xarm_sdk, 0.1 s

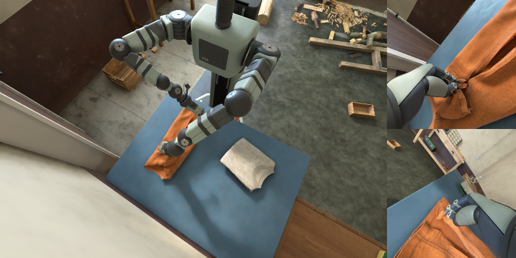R 314 38 855, 1 20 -98, 1 98 20, 0, tips 13 43 101, 20 47 106, 7 47 107, -11 39 103. L 562 11 865, -2 17 -99, -8 98 17, 0, tips 16 -42 102, 19 -51 107, 3 -40 103, -11 -39 103. Base. Camera 690 267 1748, -30 -23 -93, -51 86 -5
right.set_servo_cartesian([314.3, 37.9, 855.4, 168.2, 0.3, 179.6])
right.set_gripper_position(0)
right.move_thumb(13.4, 43.5, 101.0)
right.move_index(19.6, 46.9, 106.0)
right.move_middle(6.9, 46.9, 107.0)
right.move_ring(-10.9, 38.8, 102.7)
left.set_servo_cartesian([562.0, 11.1, 864.8, 170.4, -0.3, -175.1])
left.set_gripper_position(0)
left.move_thumb(15.7, -41.5, 101.7)
left.move_index(18.5, -50.7, 107.0)
left.move_middle(3.3, -40.1, 103.2)
left.move_ring(-10.8, -38.9, 102.5)
base.move(0.0, 0.0, 0.0)

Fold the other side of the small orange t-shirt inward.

right.set_servo_cartesian([313.6, 39.7, 854.9, 168.2, 0.3, 179.7])
right.set_gripper_position(4)
right.move_thumb(17.5, 69.5, 82.5)
right.move_index(15.8, 22.9, 93.6)
right.move_middle(3.9, 32.5, 98.5)
right.move_ring(-10.9, 39.1, 102.6)
left.set_servo_cartesian([561.6, 12.9, 865.0, 170.4, -0.3, -175.1])
left.move_thumb(18.1, -69.5, 82.0)
left.move_index(15.6, -22.1, 92.6)
left.move_middle(4.1, -33.3, 99.3)
left.move_ring(-10.8, -38.8, 102.5)
base.move(0.1, 0.0, 0.0)
